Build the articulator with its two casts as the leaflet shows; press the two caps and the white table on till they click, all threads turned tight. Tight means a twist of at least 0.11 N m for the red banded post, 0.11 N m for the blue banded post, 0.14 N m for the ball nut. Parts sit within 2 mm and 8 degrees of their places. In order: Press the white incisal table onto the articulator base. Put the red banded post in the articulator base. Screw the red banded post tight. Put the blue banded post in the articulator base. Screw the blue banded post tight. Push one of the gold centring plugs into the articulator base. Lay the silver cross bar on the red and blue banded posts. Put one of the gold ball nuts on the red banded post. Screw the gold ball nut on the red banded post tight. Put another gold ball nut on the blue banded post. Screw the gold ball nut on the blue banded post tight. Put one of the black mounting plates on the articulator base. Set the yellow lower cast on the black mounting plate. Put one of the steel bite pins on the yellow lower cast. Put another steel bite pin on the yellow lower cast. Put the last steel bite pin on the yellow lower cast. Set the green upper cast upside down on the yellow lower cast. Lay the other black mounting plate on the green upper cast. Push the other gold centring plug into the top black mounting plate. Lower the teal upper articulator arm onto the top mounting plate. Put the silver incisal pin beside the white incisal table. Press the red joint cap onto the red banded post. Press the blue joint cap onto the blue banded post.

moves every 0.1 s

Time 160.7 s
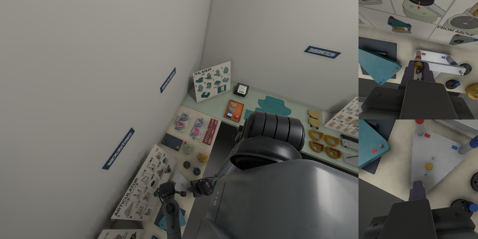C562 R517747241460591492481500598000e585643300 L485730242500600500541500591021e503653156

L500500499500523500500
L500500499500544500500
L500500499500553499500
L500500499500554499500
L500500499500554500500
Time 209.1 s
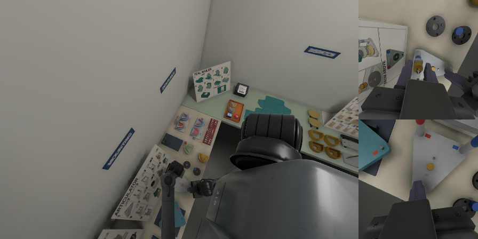C562 R517747240460591493484500599000e597641282 L496730267501600500593499464031e491651182

L500500499500447500500
L500500500500448500500
L500500501500448500500
L500500500499448501500
L500500500499447500500
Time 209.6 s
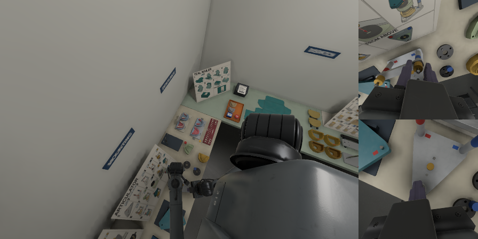C562 R517747240460591493484500599000e597641282 L496730267501600500579499561031e499652179

L500500500500460500500
L500500499500482501500
L499500500500496501500
L499500500
L500500500500500500469
hold
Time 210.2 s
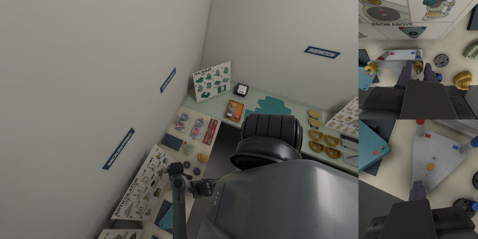C562 R517747240460591493484500599000e597641282 L496730267501600501560499580031e502652179

hold
hold
hold
hold
L500500500500513500500
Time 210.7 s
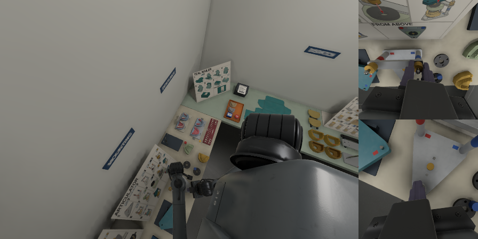C562 R517747240460591493484500599000e597641282 L496730267501600501562499578021e502652179

L500500500500535500500
L500500500501550500500
L500500499501554500500
L500500500501554500500
L500500500501554500500
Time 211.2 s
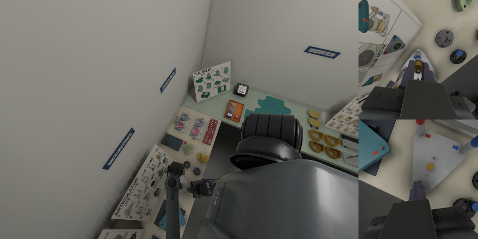C562 R517747240460591493484500599000e597641282 L496730267501600501600499494021e495652180

L500500500501553500500
L500500500500554500500
L500500500500554501500
L500500500501553501500
L499500500501553500500
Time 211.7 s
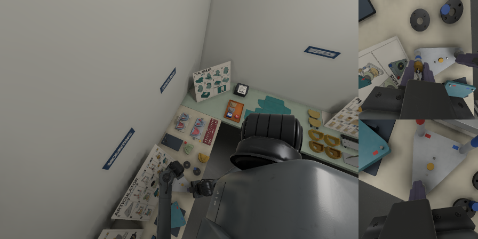C562 R517747240460591493484500599000e597641282 L496730267501600500545500411021e485649185

L500499500501554500500
L500499500501554501500
L500500500501553501500
L500500500501554500500
L500499500501554500500
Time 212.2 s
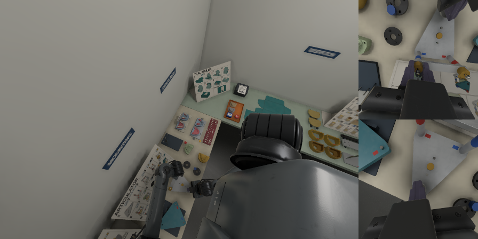C562 R517747240460591493484500599000e597641282 L496730267501600500445501416021e472643195

L500499500501553500500
L500499500501553500500
L500499500501554500500
L500499500501554500500
L500500500501553500500
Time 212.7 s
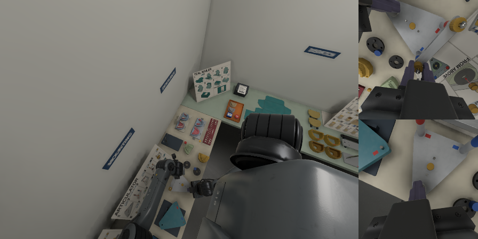C562 R517747240460591493484500599000e597641282 L496730267501600500400501504021e463633205

L500500500501554500500
L500499500501554500500e491485513
L500499500501554500500
L500499500501554500500
L500499500501554500500
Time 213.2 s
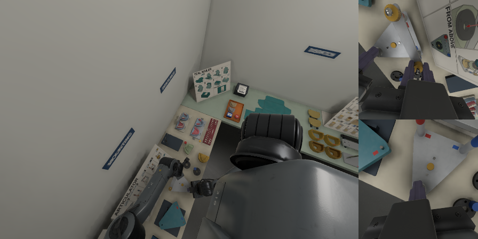C562 R517747240460591493484500599000e597641282 L496730267501600501454500589021e459624213

L500499500501554501500
L500499500501554501500
L499499500501541500500
L499499500500519500500
hold
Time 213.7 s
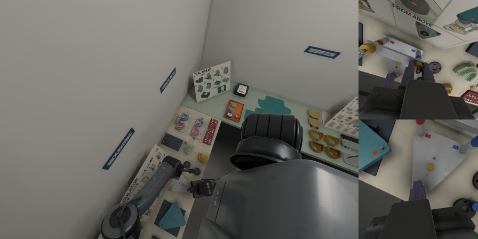C562 R517747240460591493484500599000e597641282 L496730267501600500521499598021e458615221

hold
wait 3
L499499501
hold
hold
L499498501501500501510
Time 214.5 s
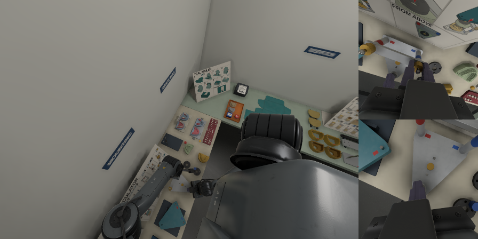C562 R515747241460591493485500599000e596641282 L495730268501600500521500598021e457615222

hold
L499499501
hold
L500500499500488500500
L500500499500466499500
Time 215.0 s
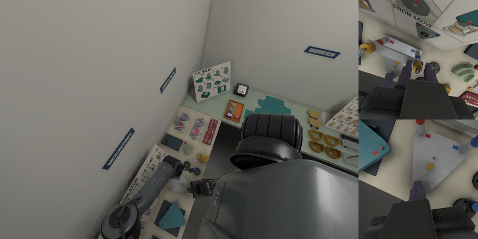C562 R517747240460591493484500599000e597641282 L496730267501600501513499599031e458616220

L500501499499451499500e500520482
L500501499499447500500
L500500499499446500500
L500500499500446500500
L500500500500446500500
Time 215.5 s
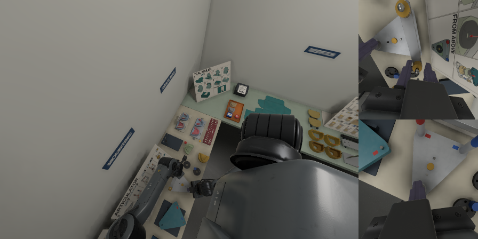C562 R517747240460591493484500599000e597641282 L496730267501600501424500565031e459626211

L500500500500447500500
L500501499500447500500
L501501499500446499500e512519482
L500500500499446499500
L500500500499447500500
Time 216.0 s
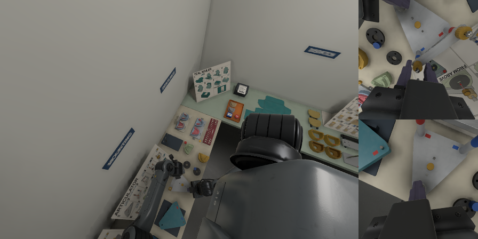C562 R517747240460591493484500599000e597641282 L496730267502600501406502467031e465636202

L500501500500447500500
L500501499500447500500
L500500499499447500500e521517482
L500500500499446500500
L500500500500446500500
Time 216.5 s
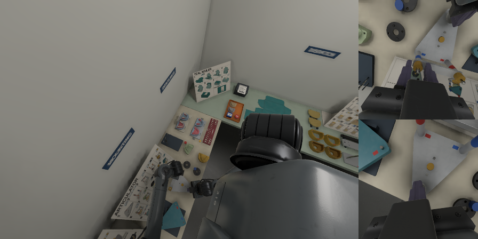C562 R517747240460591493484500599000e597641282 L496730267501600500480501402031e475644193

L500500500500447500500
L500500499499447500500
L500500500499447500500
L500500500500447500500
L500500500500447501500
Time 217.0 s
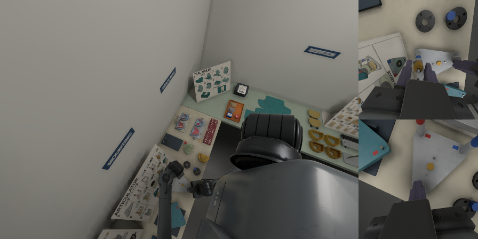C562 R517747240460591493484500599000e597641282 L496730267502600501574499433031e488650184

L500500500500447501500
L500500500500447500500
L500500499500447500500
L500500500500447500500
L500500500500447500500
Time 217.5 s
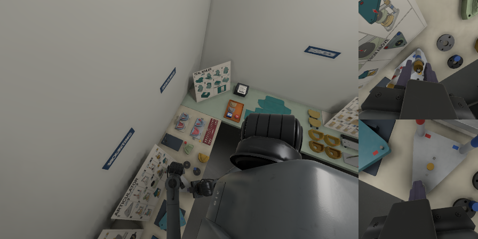C562 R517747240460591493484500599000e597641282 L496730267501600501595499530031e497652179

L500500500499447500500
L500500500499459500500
L500500500500481500500
hold
hold
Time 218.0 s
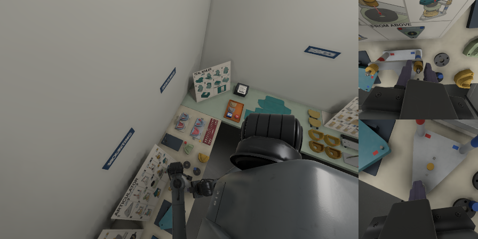C562 R517747240460591493484500599000e597641282 L496730267501600501563499578031e501652179

L499500500500500501469
hold
hold
hold
hold
